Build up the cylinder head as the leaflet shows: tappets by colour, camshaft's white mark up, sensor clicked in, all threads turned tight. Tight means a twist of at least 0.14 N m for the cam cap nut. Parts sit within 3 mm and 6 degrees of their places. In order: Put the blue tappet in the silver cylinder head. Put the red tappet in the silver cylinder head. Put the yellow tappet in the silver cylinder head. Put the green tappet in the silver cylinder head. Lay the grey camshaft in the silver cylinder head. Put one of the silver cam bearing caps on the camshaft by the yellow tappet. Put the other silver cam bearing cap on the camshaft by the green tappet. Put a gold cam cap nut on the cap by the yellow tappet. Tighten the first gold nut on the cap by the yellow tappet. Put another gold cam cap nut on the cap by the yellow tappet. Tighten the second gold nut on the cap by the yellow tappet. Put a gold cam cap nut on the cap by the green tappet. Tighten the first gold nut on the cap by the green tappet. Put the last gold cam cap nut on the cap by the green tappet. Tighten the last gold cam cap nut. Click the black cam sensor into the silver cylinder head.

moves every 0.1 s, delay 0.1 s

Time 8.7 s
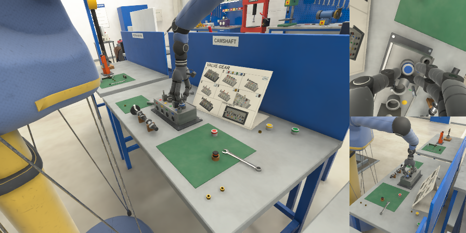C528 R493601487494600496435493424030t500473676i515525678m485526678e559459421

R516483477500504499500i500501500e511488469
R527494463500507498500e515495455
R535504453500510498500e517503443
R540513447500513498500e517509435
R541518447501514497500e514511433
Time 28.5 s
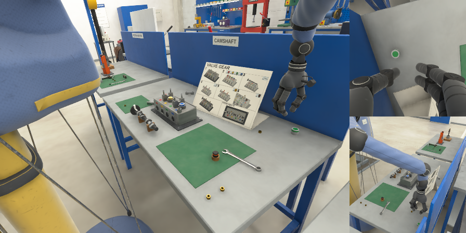C528 R616609436498600500403498475032t500472677i515527678m485527678e571471352

R515522496
R504515500
R498508500
hold
hold
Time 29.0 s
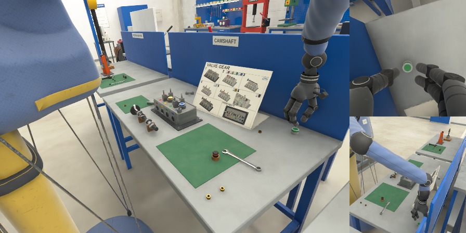C528 R622618434500600500403500477032t500472677i515527678m485527678e571474355

R498498501
hold
R498498501
R498498501
hold
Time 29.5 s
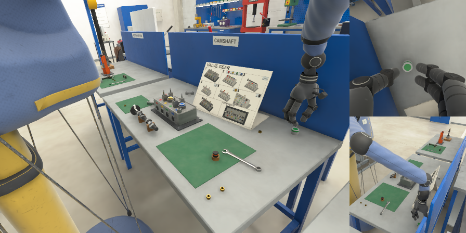C528 R622618434500600500403500477032t500472677i515527678m485527678e571474355

hold
hold
R499499500501504500500
R499501500503508500500
R499508499506515500500
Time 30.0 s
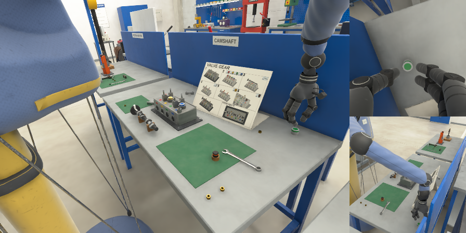C528 R622618435500600501402500480032t500472677i515527678m485527678e571474355

R499514499508519500500
R499519499507515501500
R499521499504508500500t500504500i500496500m500496500
R499517501t500505500i500495500m500495500
R499509501t500505500i500495500m500495500
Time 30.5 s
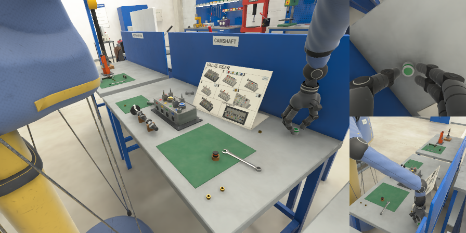C528 R622629435500599510400500503026t500475677i515524678m485524678e570482350

R499503500t500505500i500495500m500495500
Rt500501500i500499500m500495500
Rt500501500i500499500m500499500
Rt500510496i500493497m500494497
Rt500517493i500487495m500489495
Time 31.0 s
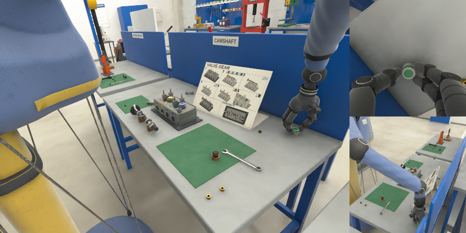C528 R622630434501599511400500503022t500477677i515522678m485521679e570482350

Rt500517493m500488495
Ri500488496
R499497499
Rm500488496
hold
hold
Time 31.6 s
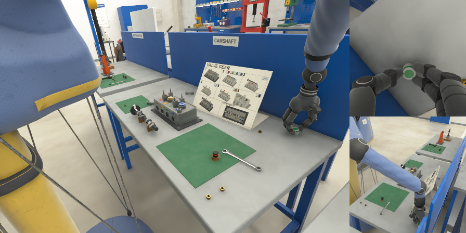C528 R623630434501599511400500503018t500479676i515520678m485520678e569482350

hold
R498497500
R498491500
R497484500
R488475502
R476468506500499501500e500485491
R461465511500498501500t500516494i500487496m500487496e500485489
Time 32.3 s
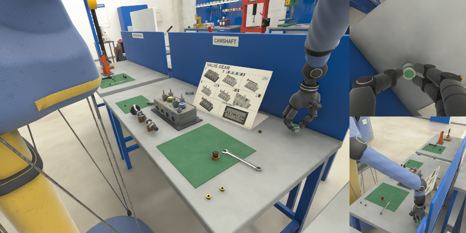C528 R620623435501599511400501503018t500479676i515520678m485520678e569478345

R448465515t500518493i500485495m500485495e499487487
R439469518499497500500t500520491i500484494m500484494e499491491
R437472520499497501500t500521491i500483494m500483494e500492498
R435475523500496501500e501493503
R435477524500496501500m500483493e502493509
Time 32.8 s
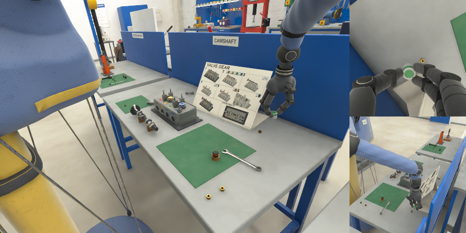C528 R595608442501599510400501499017t500480676i515520678m485520678e569472339

R435478525500496501500
R436479527499497502500
R436481530499497502500
R437482533500496501500e504496534
R439483534500496501500e504495539
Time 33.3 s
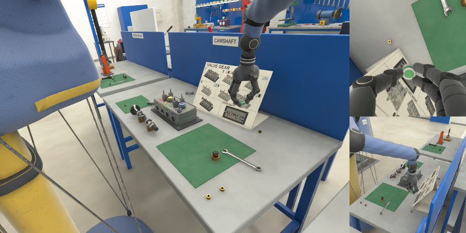C528 R562597455500599510400500493017t500479676i515520678m485519678e570469347

R440483536500496501500e503496545
R440485536500496501500
R441481538500496501500e500495551
R440483537500496501500e498494556
R442483537500496500500
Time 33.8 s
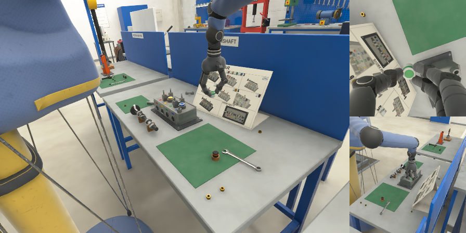C528 R527588475498599510401500485017t500479676i515520678m485519678e570466378

R440485536500496500500
R441488535500497501500e490498559
R443494532500497501500
R447501530
R457513524500498500500
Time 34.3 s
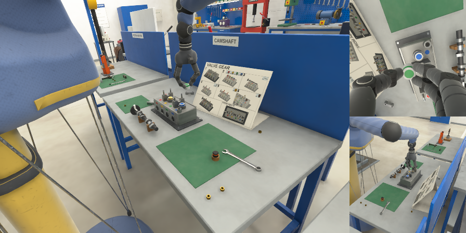C528 R496583493498600510402500479017t500479676i515520678m485519678e563466410

R470522517
R482529509e493521517
R491532504e496520508
R496526500
R498518499
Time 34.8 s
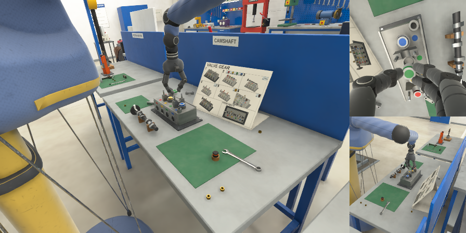C528 R485595500498600509403500477017t500479676i515520678m485519678e559474421

R499507500500499500500
hold
hold
hold
hold
hold
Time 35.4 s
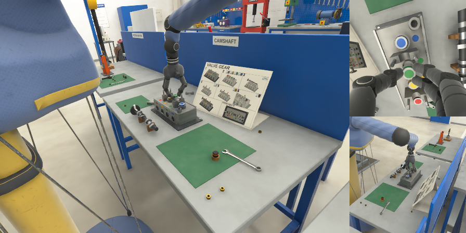C528 R485600500497600509403499477017t500479676i515520678m485519678e558477421

R499499499
hold
hold
R498499500
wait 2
R499503501
R499508501499500501500
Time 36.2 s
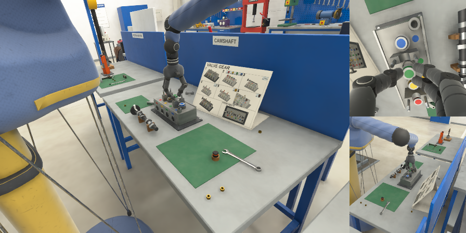C528 R485601500497600509403499477017t500479676i515520678m485519677e559477421

R499510501
R499509501500500500500
R498508500
R498507499
hold
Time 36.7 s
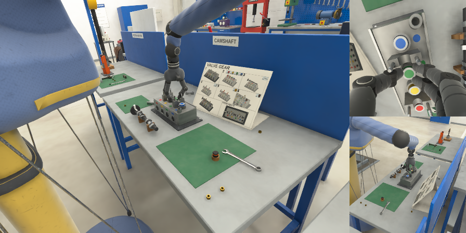C528 R485606500496600508403498477017t500479676i515520678m485519677e558481422

R499501499
hold
hold
Rt500511496i500491497m500491497
Rt500499500i500499500m500499500
Rt500499500i500501500m500501500
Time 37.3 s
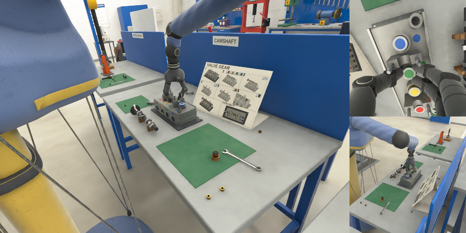C528 R485607500496600508403498477018t500479676i515520678m485519677e558481421

Rt500498500i500503500m500503500
hold
hold
R499496500i500502501
R499490500
